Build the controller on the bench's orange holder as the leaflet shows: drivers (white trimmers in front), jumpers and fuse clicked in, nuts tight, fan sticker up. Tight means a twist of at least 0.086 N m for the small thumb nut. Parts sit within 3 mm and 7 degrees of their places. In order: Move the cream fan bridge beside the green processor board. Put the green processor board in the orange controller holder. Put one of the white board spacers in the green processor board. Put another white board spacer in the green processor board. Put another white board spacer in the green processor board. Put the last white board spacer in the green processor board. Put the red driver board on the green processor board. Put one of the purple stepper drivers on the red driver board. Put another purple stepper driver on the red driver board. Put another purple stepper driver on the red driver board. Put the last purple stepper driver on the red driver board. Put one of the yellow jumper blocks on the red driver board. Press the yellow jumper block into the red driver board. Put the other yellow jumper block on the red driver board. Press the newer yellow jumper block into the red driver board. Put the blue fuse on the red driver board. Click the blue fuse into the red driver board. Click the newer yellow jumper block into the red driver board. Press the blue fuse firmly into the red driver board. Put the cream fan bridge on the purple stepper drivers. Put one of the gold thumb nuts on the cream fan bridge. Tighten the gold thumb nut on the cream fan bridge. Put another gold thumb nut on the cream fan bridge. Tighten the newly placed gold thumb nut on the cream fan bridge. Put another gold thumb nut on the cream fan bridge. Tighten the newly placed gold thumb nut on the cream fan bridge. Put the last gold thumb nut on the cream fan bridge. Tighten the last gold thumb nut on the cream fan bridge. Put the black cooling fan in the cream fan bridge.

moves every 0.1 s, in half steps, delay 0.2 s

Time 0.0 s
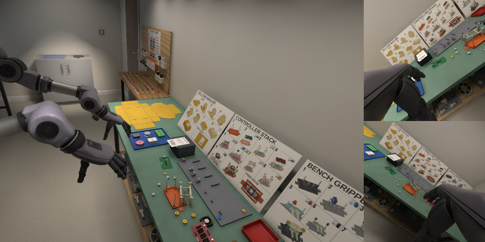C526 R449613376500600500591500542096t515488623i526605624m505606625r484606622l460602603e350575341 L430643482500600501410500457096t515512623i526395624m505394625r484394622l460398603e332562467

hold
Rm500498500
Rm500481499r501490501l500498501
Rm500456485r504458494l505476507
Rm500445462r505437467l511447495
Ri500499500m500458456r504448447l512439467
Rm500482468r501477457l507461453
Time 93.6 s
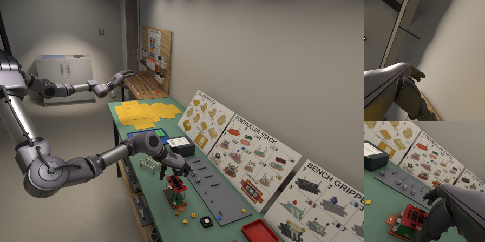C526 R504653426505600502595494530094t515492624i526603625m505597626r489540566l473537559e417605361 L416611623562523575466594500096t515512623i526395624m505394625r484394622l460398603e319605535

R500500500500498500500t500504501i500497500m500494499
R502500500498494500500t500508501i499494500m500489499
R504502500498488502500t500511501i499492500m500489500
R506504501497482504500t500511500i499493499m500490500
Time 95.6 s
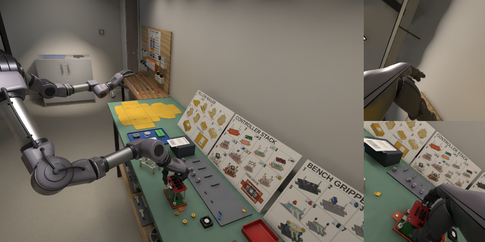C526 R504661428501600501589499546060t515510624i524584625m505584625r489540566l473537559e417609367 L416611623562523575466594500096t515512623i526395624m505394625r484394622l460398603e319605535

Rt500504500i500495500m500495500
Rt499500500i500499500m500500501
Rt500505500i500499500m500499500
R500498500t501510499i500497499m500497499r500500497l500500498
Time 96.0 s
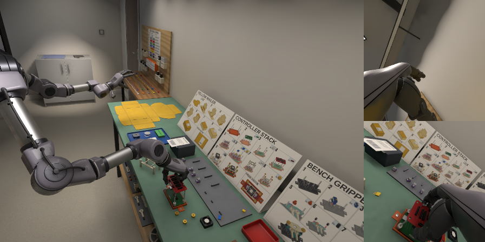C526 R505661428501600501589499546053t515512624i523580626m505580625r489540566l473537559e417609367 L416611623562523575466594500096t515512623i526395624m505394625r484394622l460398603e319605535

R500496500t501513499i500495500m500495499
R500496500t501511499m500495499r500500497l500500497
R500496500500502500500t500509499i499493500m500494499r500500497
R500494498500508500500t500509499i499491499m500494499l500500498
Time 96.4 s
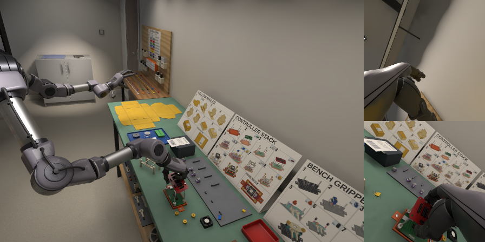C526 R505660428501600500589499546044t515519624i523579625m505577625r489540563l473537558e417608366 L416611623562523575466594500096t515512623i526395624m505394625r484394622l460398603e319605535

R500494496500508500500r500500497l500500498
Rt501508499i500494499m500495500r500500497l500500498
Rt501507499i500496500m500496500l500500498
Ri500496500m500496500r500501498l500501498
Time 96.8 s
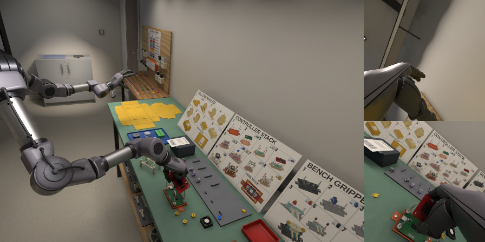C526 R504659428501600500591499542030t515526623i523571625m505571624r489540560l473537555e417608366 L416611623562523575466594500096t515512623i526395624m505394625r484394622l460398603e319605535

Rt500507499i500495500m500496500r500501498l500501498
Rt500508498l500501498
Rt501509498i500495500m500497500r500501499
R500498500t501508498i500496499m500497499l500501499
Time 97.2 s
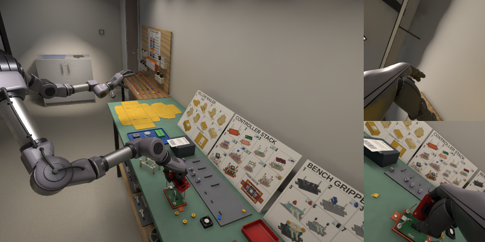C526 R504659428501600500591499542023t515528623i522567625m505566624r488541557l473538553e417608366 L416611623562523575466594500096t515512623i526395624m505394625r484394622l460398603e319605535

R500496500r500502499
R500492500t501508498i500496499l500501499
R500490500m500499500l500501499
R500488500m500499500
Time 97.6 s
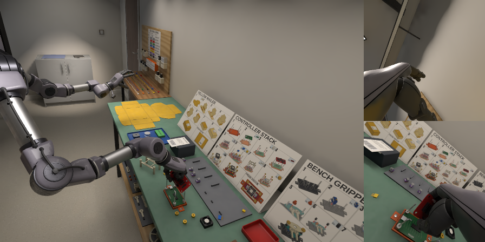C526 R504659428501600500591499542018t515531623i522564624m505563623r488542556l472539551e418608366 L416611623562523575466594500096t515512623i526395624m505394625r484394622l460398603e319605535

R500486500t500507498
R500484500t500506499i500498500m500499500
R500484500i500498500m500498500
R500486500i500498500m500497500
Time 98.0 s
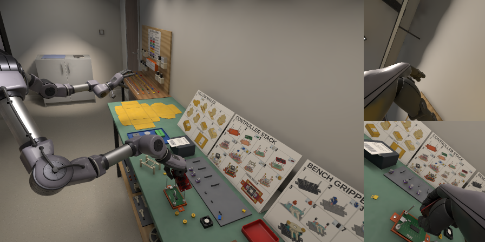C526 R504656428501600500591499542010t516537622i522562624m505562623r488543555l472540550e418606364 L416611623562523575466594500096t515512623i526395624m505394625r484394622l460398603e319605535

R500488500t501503500i500498500
Ri500498500m500496499
R502494500t501504499i500498500
Rt500504499i500498500m500496499
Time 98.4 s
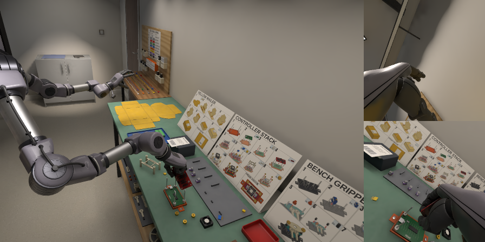C526 R504653428501600500591499542008t516537622i522560624m505561624r488543555l472540550e420604363 L416611623562523575466594500096t515512623i526395624m505394625r484394622l460398603e319605535

Rt500505499i500498500
hold
Ri500498500m500495499
Rt500505498
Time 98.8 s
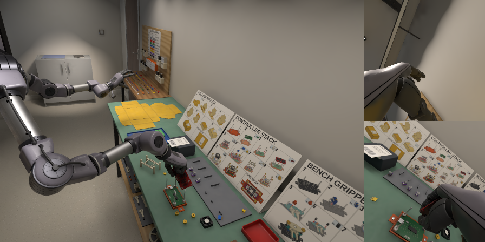C526 R505653428501600500591499542006t516538623i521557624m505560624r488543555l472540550e420604363 L416611623562523575466594500096t515512623i526395624m505394625r484394622l460398603e319605535

R500496500i500498500
R500490500t500506498m500495498
R500482500
R502474498498500500500m500494498
